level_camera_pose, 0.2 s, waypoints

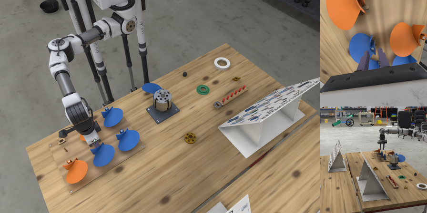R -286 845 410, 0 100 1, -57 0 82, 26. Base. Camera 952, -1 82 57, 100 1 0
R429711352500600501443500582026 B500500500

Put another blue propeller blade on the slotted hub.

R429712351500600500443500582026
